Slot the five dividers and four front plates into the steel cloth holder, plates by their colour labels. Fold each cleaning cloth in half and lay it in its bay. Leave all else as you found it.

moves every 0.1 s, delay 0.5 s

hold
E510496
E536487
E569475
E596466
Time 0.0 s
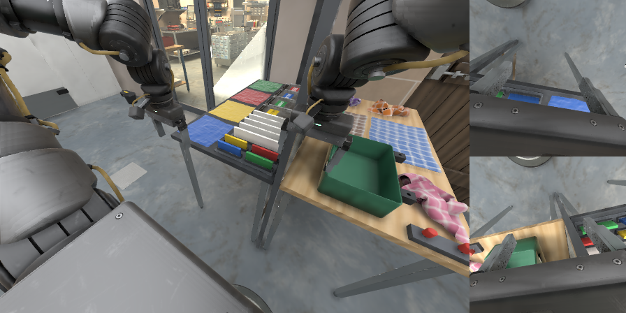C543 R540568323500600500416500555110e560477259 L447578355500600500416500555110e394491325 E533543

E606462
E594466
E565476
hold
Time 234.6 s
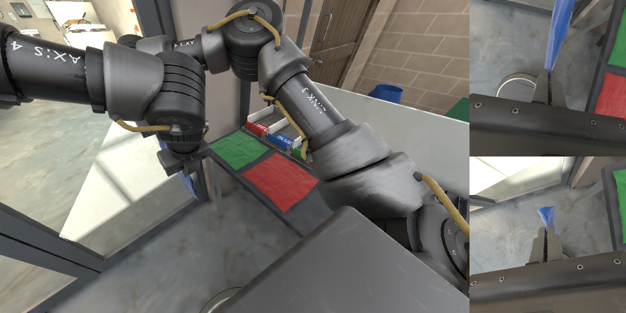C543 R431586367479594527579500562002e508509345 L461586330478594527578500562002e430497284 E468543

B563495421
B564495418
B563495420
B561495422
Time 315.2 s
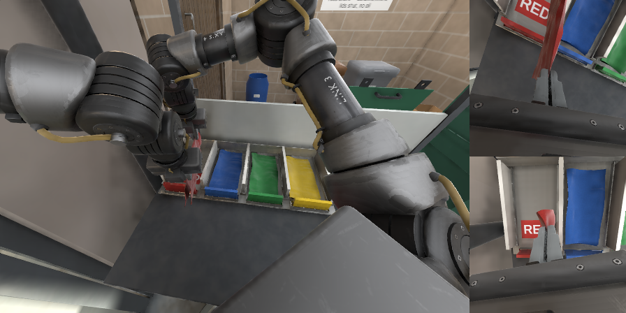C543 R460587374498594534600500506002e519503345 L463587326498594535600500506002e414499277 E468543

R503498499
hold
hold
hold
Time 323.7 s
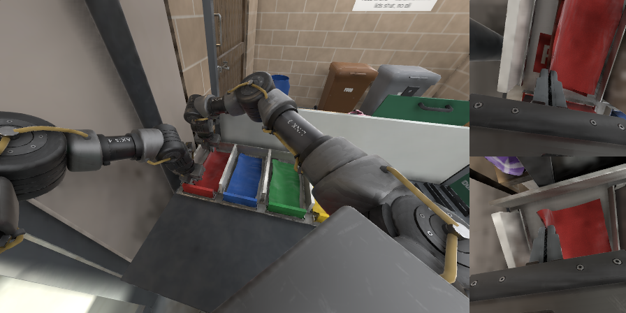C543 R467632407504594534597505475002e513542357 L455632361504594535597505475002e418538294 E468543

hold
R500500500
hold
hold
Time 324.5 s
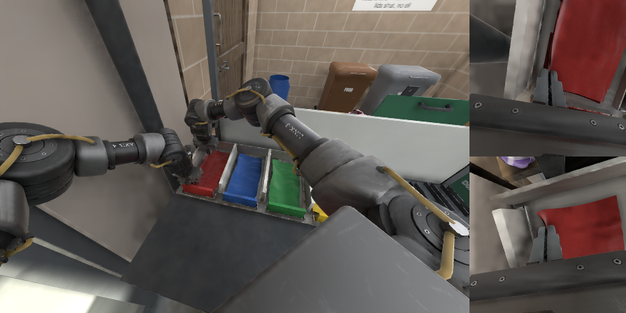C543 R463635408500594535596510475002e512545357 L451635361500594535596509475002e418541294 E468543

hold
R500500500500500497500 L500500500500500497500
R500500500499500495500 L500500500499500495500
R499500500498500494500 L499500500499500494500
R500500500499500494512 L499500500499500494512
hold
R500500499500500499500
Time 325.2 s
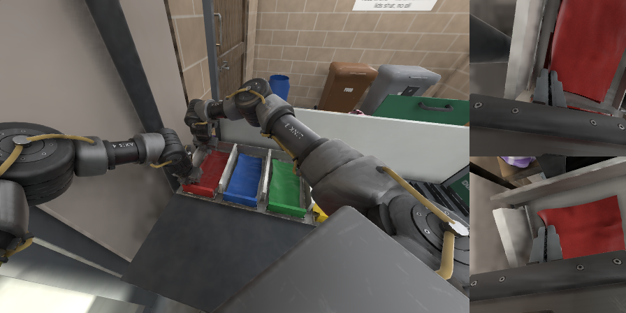C543 R464635408500594535596509475002e511545356 L452635361501594535596509475002e417541294 E468543

hold
hold
R500500500
hold
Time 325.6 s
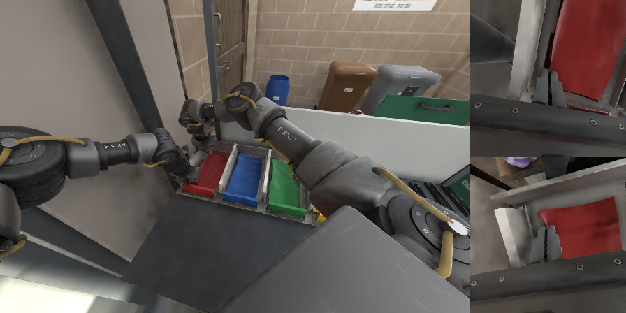C543 R464635408508594533597501475003e505547353 L452635361509594534597500475009e413542293 E468543

hold
hold
R501496500 L500496499
R500492500 L500493499
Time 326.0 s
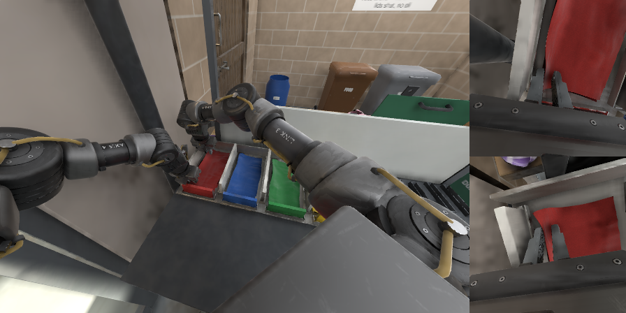C543 R463635408508594533597500475014e504547353 L452635361509594534597500475014e413542293 E468543

R500487500 L501488499
R501483499 L502483499
R503477499 L503478499
R505474498 L504474499499500500500
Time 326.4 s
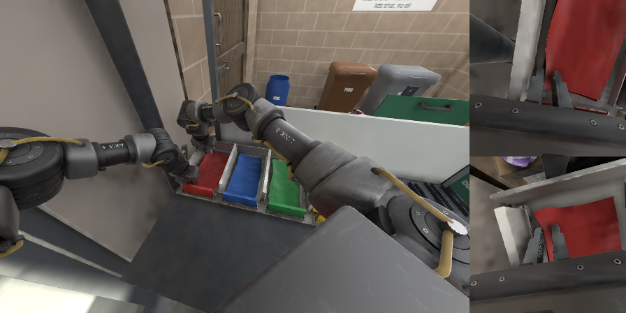C543 R464635408508594533597500475014e505546353 L452635361509594534597500475014e413542293 E468543

R507472498 L507473498
R509473497 L509473497
R509474495 L509474495
R510474492 L509474492
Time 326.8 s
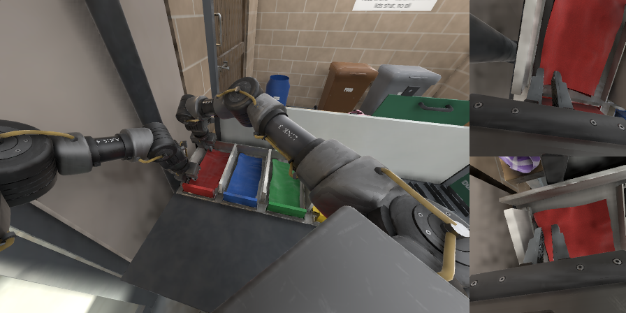C543 R464628408508594533597500475014e507541353 L452628361509594534597500475014e413537292 E468543

R508476488 L508475487
R507477484499500500540 L507477484500500500540
R507478482499500500540e512479499 L506479482500500500540
R507478482500500500540e511475496 L506479482500500500540
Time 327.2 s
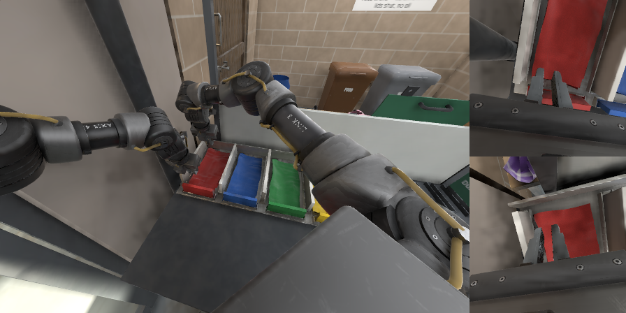C543 R467616406508594534597501475014e512533355 L455617360509594533597500475014e414529291 E468543

R507479482500500499540e510474494 L507478482500500500540
R507479481500500500540e509476494 L507479481500500500540
R507479482500500500540e509476493 L507479482500500500540
R507480483499500500540e508476491 L507480483499500500540
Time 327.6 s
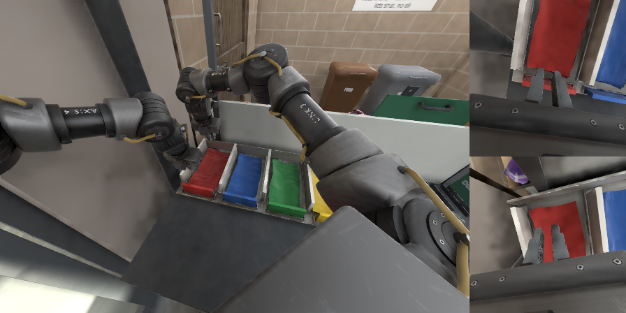C543 R471607400508594533597501475018e518524355 L459607354509594534597500475014e412521288 E468543

R505482485499500500535 L506482485499500500539
R504485487 L504486488
R503489491 L503490491
R502493495 L502493494
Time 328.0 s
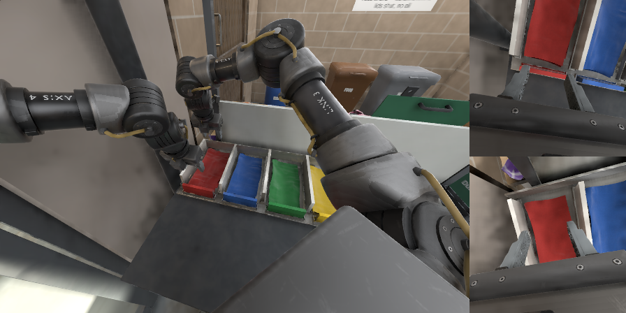C543 R474598393508594534597501475075e523513352 L461598346509594534597500475071e411514285 E468543

R502497498
R501499499 L500499499
hold
hold
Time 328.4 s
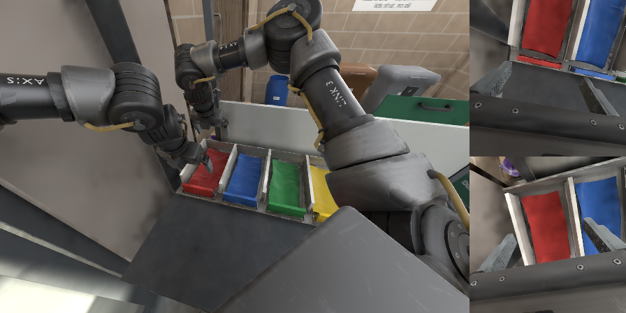C543 R476591387508594533597501475110e526507350 L463591341509594533597500475110e410509282 E468543

hold
B495500500
B486500500
B475500499
B466500497
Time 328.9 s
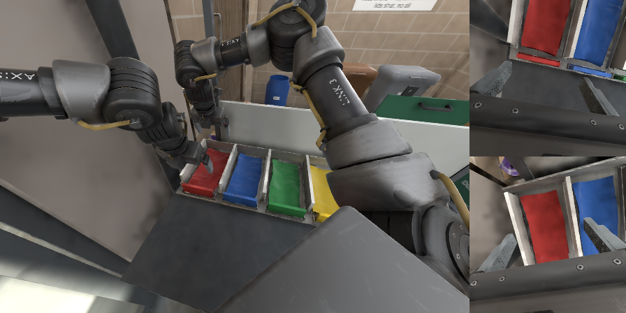C543 R476590386508594533597500475110e526506350 L464591340509594533597500475110e410508281 E468543

R502497496501500500500 B457500496
B450501496
B442501497
B437501499
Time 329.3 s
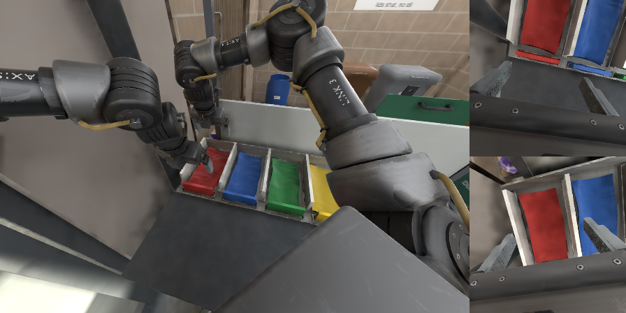C543 R476591386508594532597500475110e527506348 L464591339509594533597500475110e411508280 E468543

B434500500
B432500500
B431500500
B431500499
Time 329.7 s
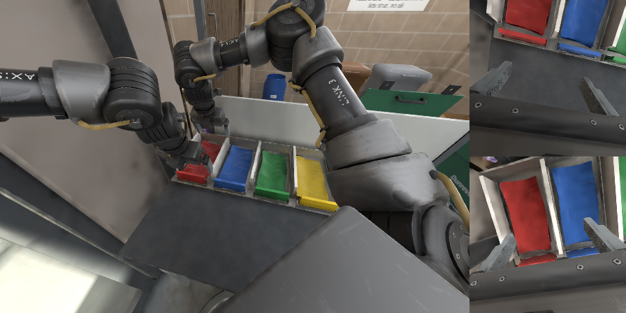C543 R476591386509594533597500475110e526506349 L464591339509594533597500475110e411508281 E468543

B434500500
B439500500
B443500500
B450500499
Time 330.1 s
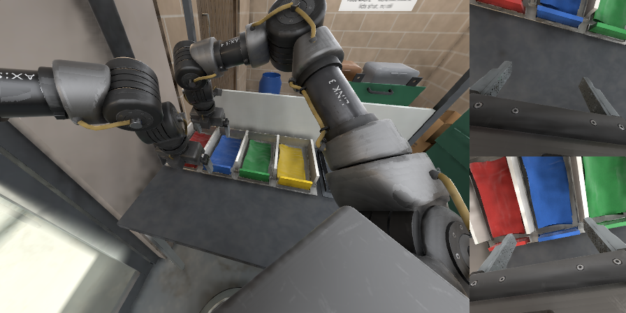C543 R476590387508594533597500475110e526506350 L464591340509594533597500475110e410508282 E468543

B458500499
B466500500
B476500500
B486500500
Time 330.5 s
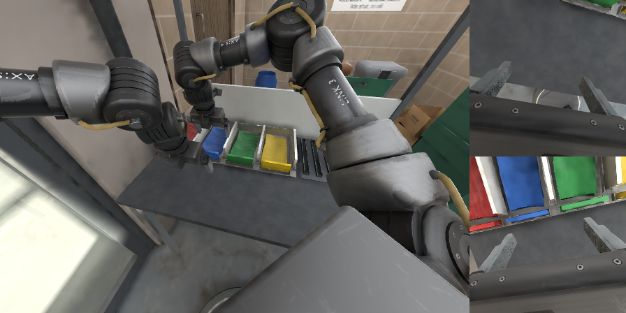C543 R476590387508594533597500475110e526506350 L464590340509594533597500475110e410508282 E468543

hold
hold
hold
hold
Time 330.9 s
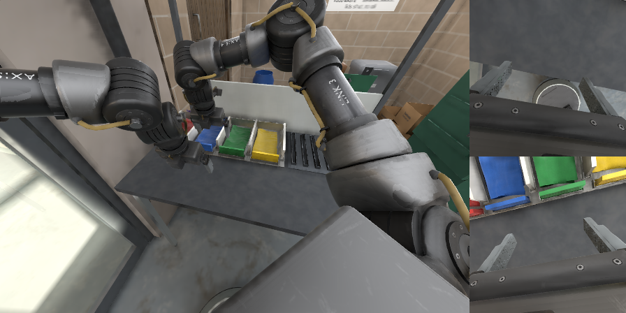C542 R476590387508594533597500475110e525506350 L464590340508594533597500475110e410508282 E468543

hold
hold
L500500500
hold
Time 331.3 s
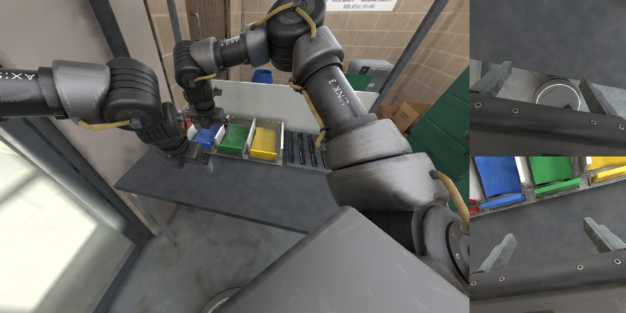C543 R476591386508594533597500475110e526506349 L464591340509594533597500475110e410508281 E468543

hold
hold
hold
hold
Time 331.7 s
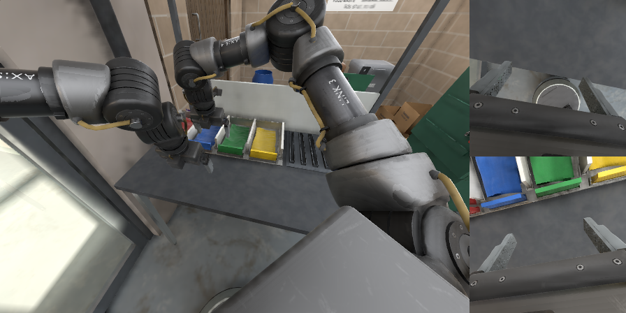C543 R476590387508594533597500475110e526506350 L464591340509594533597500475110e410508282 E468543

hold
hold
hold
hold
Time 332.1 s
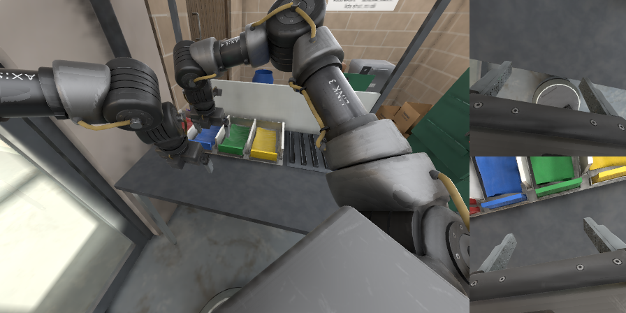C543 R476590387508594533597500475110e526506350 L464591340509594533597500475110e410508282 E468543

hold
hold
hold
hold
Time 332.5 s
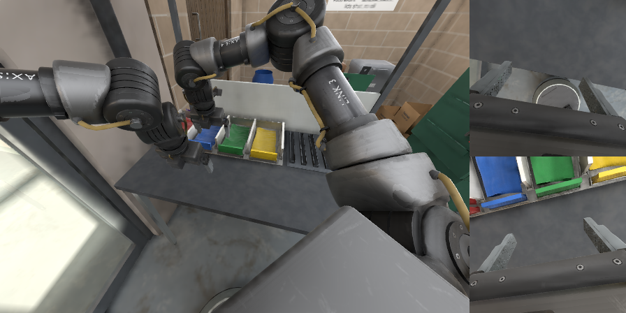C543 R476590387508594533597500475110e526506350 L464591340509594533597500475110e410508281 E468543

hold
hold
hold
hold
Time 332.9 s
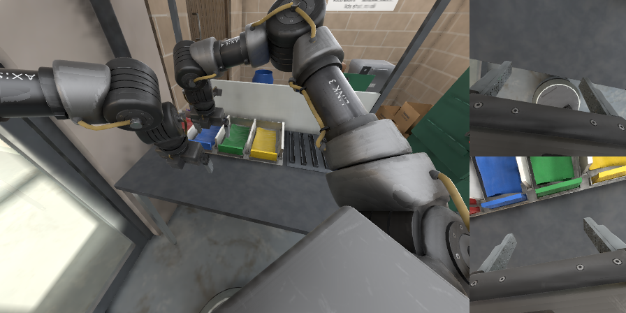C543 R476590387508594533597500475110e526506350 L464591340509594533597500475110e410508282 E468543

done
